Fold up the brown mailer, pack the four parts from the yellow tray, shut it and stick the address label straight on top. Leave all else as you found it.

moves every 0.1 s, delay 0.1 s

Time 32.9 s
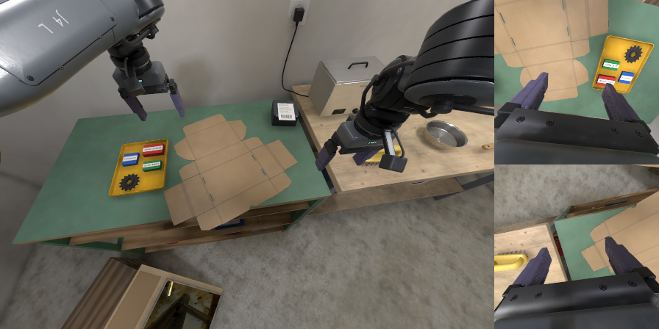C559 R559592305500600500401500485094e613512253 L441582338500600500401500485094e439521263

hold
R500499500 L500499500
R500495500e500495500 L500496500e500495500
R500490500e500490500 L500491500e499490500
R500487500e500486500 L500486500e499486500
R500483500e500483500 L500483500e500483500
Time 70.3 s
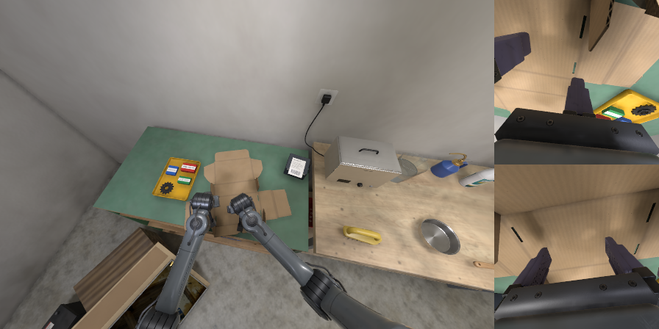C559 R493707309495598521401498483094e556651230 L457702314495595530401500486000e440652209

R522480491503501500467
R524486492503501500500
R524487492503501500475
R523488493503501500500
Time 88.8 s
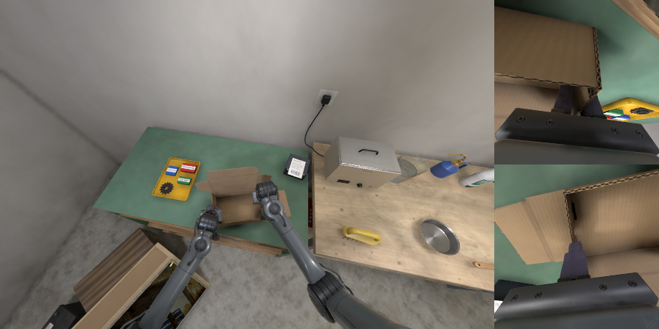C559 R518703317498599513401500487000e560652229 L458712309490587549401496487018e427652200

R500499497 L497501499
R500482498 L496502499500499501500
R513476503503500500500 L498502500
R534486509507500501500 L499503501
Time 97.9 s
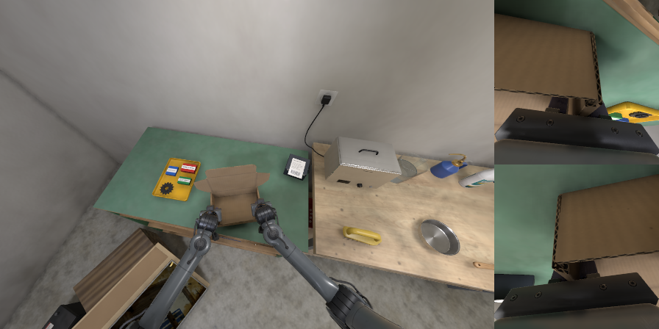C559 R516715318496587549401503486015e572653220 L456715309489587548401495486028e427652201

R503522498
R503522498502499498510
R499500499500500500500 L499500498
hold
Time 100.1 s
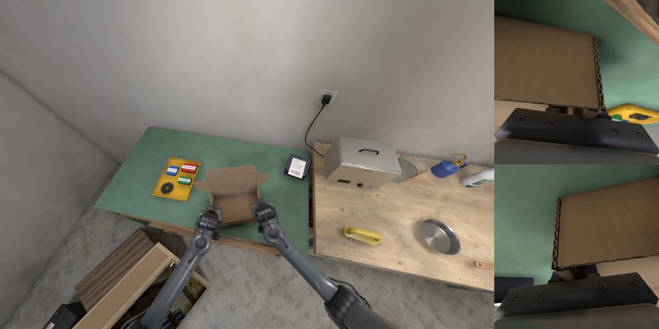C559 R516715318496588548401502487015e571653220 L456716309489588547401496486028e428652201

hold
L498520500
L498508501
L499495501
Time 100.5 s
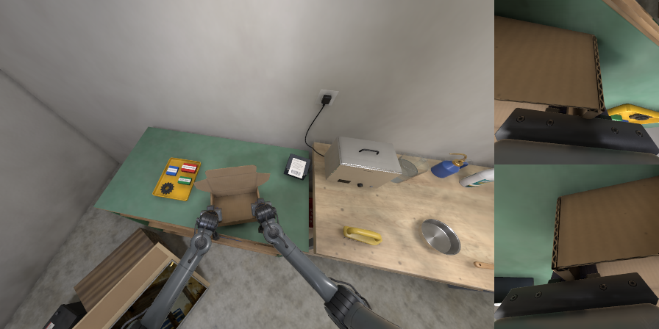C559 R516715318496588548401502487015e571653220 L456716309489588547401496486027e429652201

L500493502
L500496502
hold
hold
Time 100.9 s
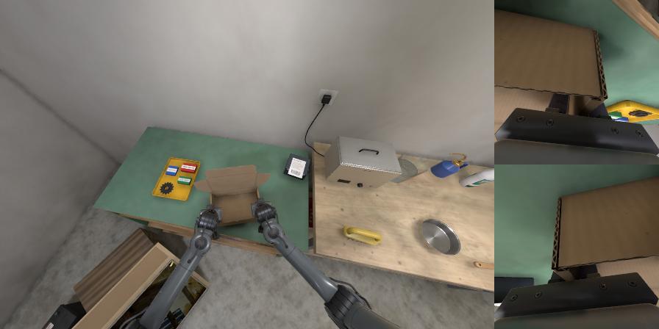C559 R516715318496588548401502486015e571653220 L456714309489587548401495486028e427652201

hold
hold
hold
L501501500
hold
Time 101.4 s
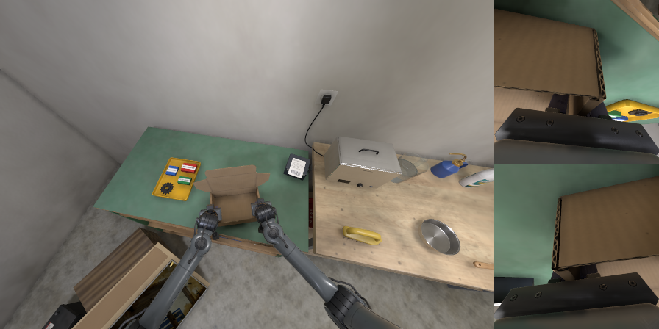C559 R516715318496588548401502486015e571653220 L456714309488587548401495486028e427652201

hold
hold
R501502499501500499513
hold
hold
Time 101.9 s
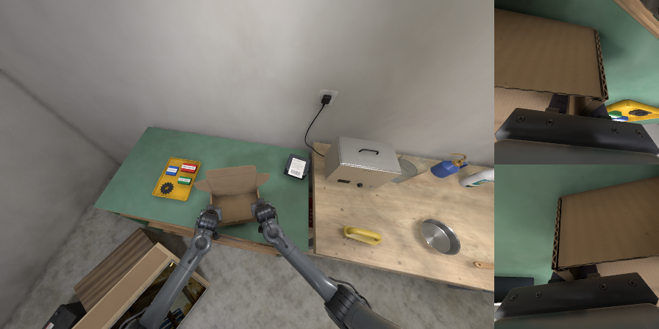C559 R516715318496588548401503487015e571653221 L456714310488587548401495486028e427652201

hold
hold
hold
R500491498501500500512 L500488497500500500514
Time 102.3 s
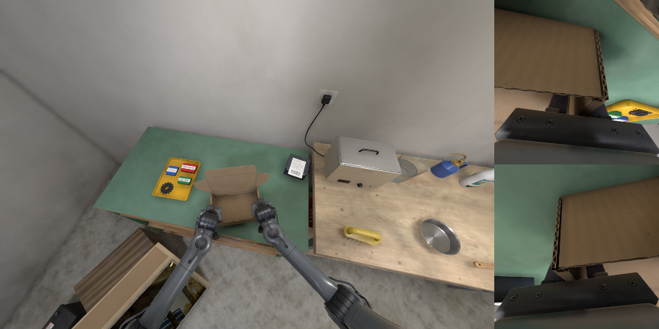C559 R516715318496588548401503487028e571653221 L456714310488587548401495486028e427652201

R501472497 L500467495500500499500
R501457496501499501507 L498454493501500498522
R502453494502499502500 L496451491501499496500
R508458495501499502503 L484463490499497496500
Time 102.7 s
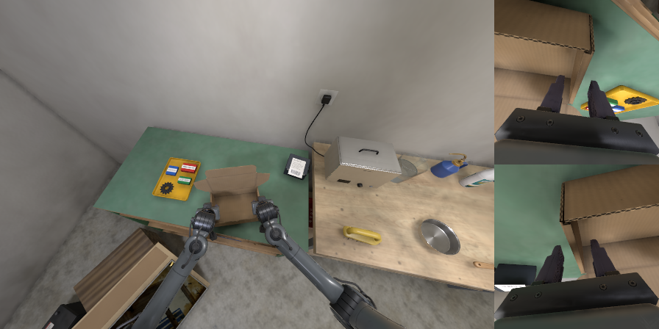C559 R516702316495587549401502486047e575653221 L456699307490586549401497486049e424651199

R518464502498499501500 L466482491498495497500
R524469510500497501500 L452495493497493498500
R524475512507494503500 L448500492497492499500
R524481510512492504504 L449503490497492499500
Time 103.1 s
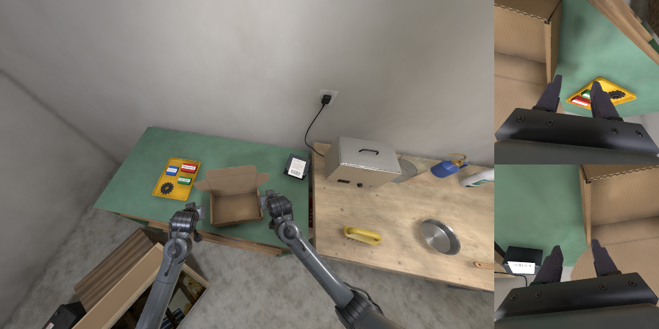C559 R524686318490586550402500482050e578653218 L440691303490589546403501477050e429653190

R521484509514492504500 L449504487496492499500
R519485509515493504500 L450505486496491499500
R519486509515493503500 L451507485497491499500
R518486507515492503504 L452509482496491499500
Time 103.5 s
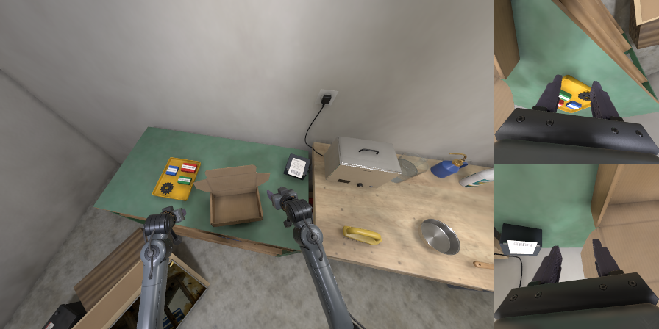C559 R534679322479573565405499470054e567653200 L418693298487591539406502465050e438654187

R518486507514492504500 L453510480496491498500
R512490505511494504500 L453509481496491499503
R505495503 L454509481496490499500
L452509480496490499500
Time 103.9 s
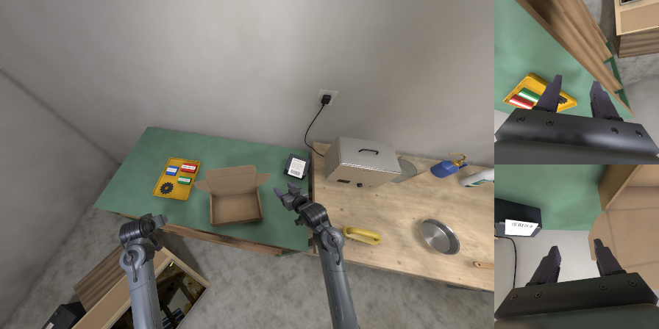C559 R540674324469559575408501461058e566652196 L397698289485594532412502453050e444654189

L453509480496491499500
L453510480496491499500
L453510479496491499500
L464507484497493499500
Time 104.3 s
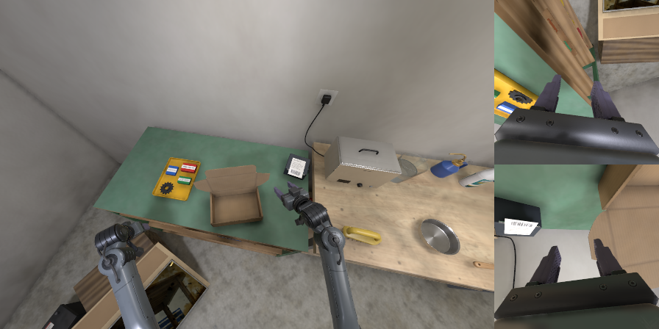C559 R540674325469559575408501461058e567653196 L376702280483596524420501441053e442654195

L483503493
R501500500 L497500499500499500500
hold
L500500500
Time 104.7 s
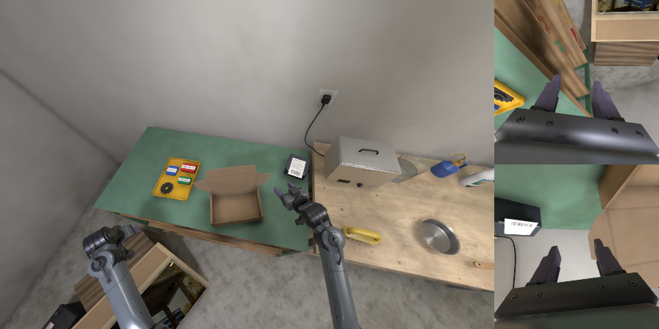C559 R540674325469559575408501461058e567653196 L369703277483596521423500437053e440654198

hold
hold
R500499501 L500500501
hold
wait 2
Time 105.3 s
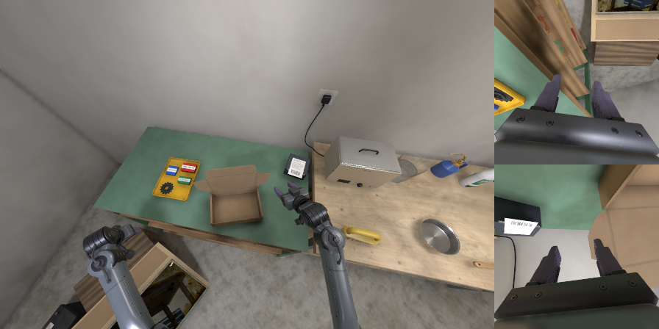C559 R540673325469559575408501461058e567653196 L369703277483596521423500437053e439654198

L500500500 B500500499
B500504492
B501512479
B503520463
B504527450
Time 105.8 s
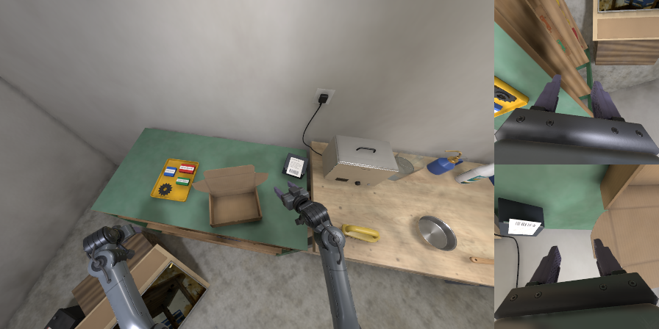C559 R540673325469559575408501461058e566653195 L369703277483596521423500437053e438654199

B505533440
B506536434
B507538430
B507537430
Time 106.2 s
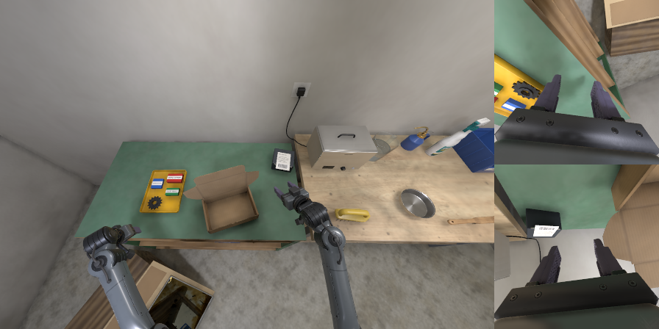C559 R540673325469559574408500461058e567653196 L369703277483596521423500437053e439654198

B506535434
B505531442
B504526453
B503519466
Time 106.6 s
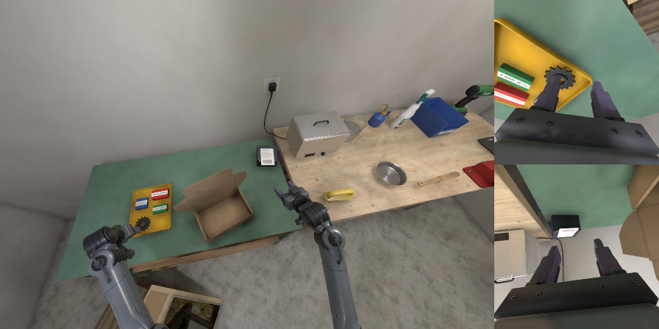C559 R540673325468559575408500461058e567653196 L369703277483596521423500437053e439654198

B501510480
hold
hold
R500500500
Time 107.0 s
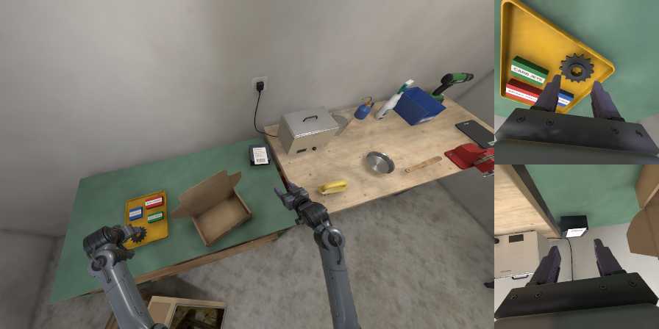C559 R540673325469559575408500461058e567653196 L369703277483596521423500437053e439654198

hold
hold
hold
L496517505
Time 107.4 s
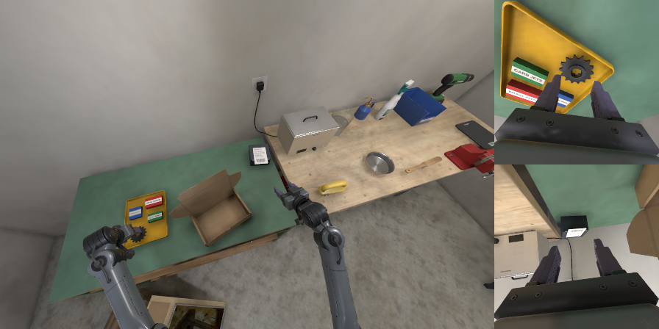C559 R540673325469559575408501461058e567653196 L369703277483596521423500437053e439654198

L493533510
L494529508
L497516505
L499507502
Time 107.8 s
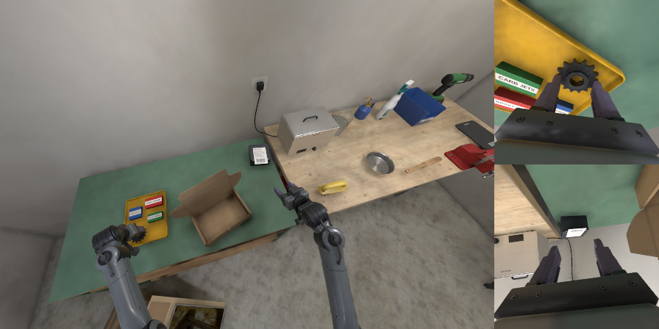C559 R540673325469559575408501461058e567653196 L367715280483596521423500437053e435653201

L500502500
hold
L500500500500501500481
L500500500
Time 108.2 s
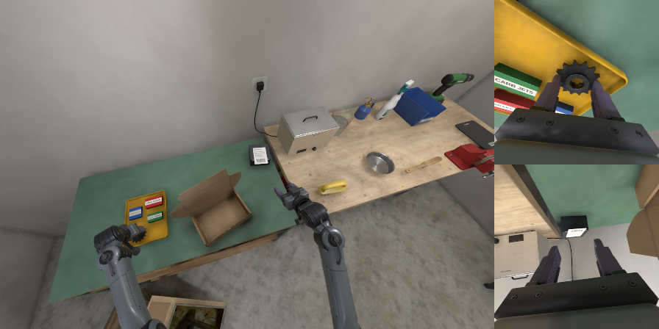C559 R540673325469559575408501461058e567653196 L367715280483596521422500437053e435653201

L500500500500500500500
hold
hold
hold
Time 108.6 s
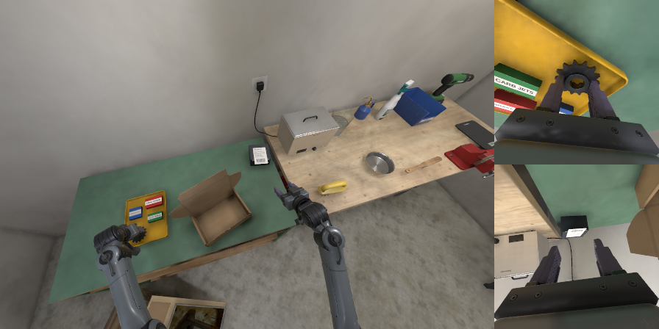C559 R540673325469559575408501461058e567653196 L367715280483596522422500437037e435653201

L500499500
L500491500
L501481500
L508470499
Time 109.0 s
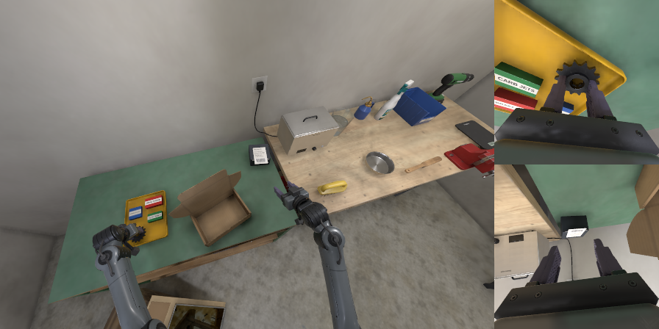C559 R540673325469559575408501461058e567653196 L367711280483596522422500437036e436653200

L514464498
L511476499
L503492500
hold
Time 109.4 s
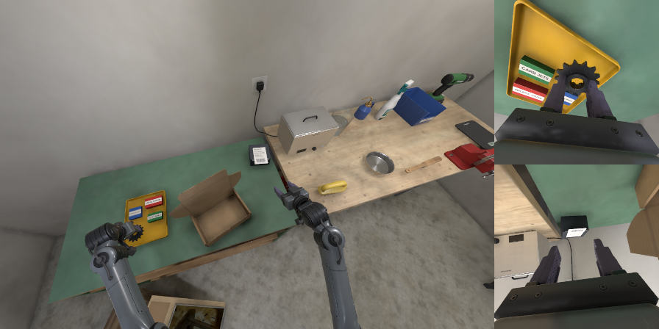C559 R540673325469559575408501461058e567653196 L371701280483596522422500437037e439653199

L500499500
L503498499500500500494
L521494493
L540491487500501500500
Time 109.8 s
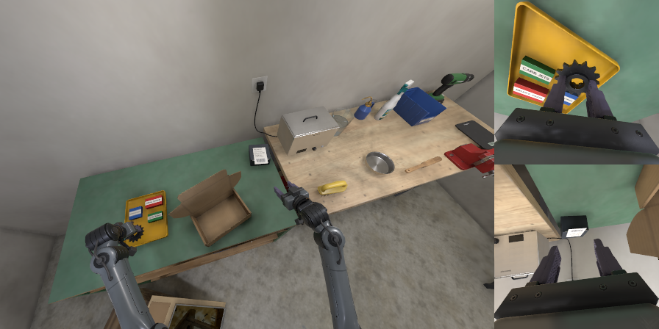C559 R540673325469559575408501461058e567653196 L372701279483596522422500437037e439654198

L549490483500502500500
L549489483
L548488484500501500500
L548488485500502500500
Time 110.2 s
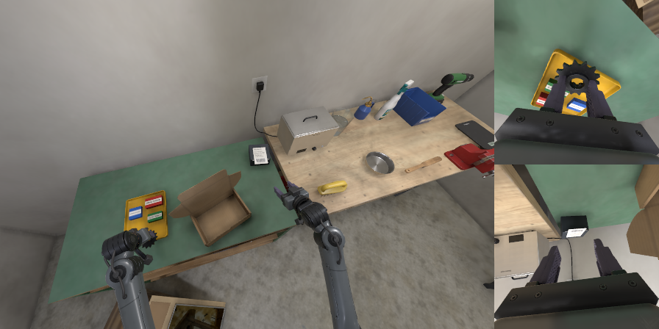C559 R540673325469559575408501461058e567653196 L394696272483596522421500439036e446653183

L550489490
L551490497500501499500
L550492506500502499500
L549494516
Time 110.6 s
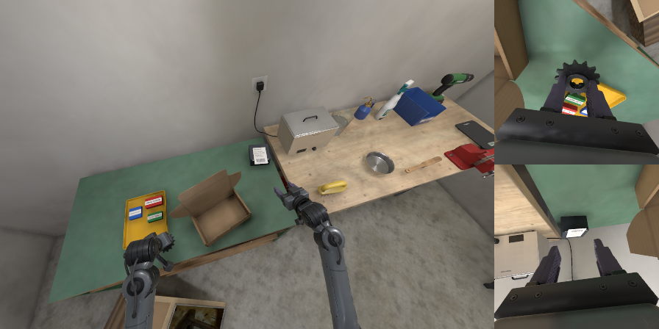C559 R540673325469559575408501461058e567653196 L416692269484596522420500440036e438650168

L545497525500501500500
L541498532
L539499536
L538499538
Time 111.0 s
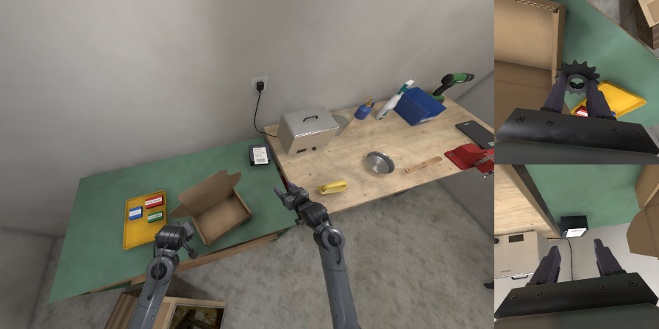C559 R540673325469559575408501461058e567653196 L435690280484596522419500441036e423650178

L537500538500501500500
L535504536
L525520528
L512538519
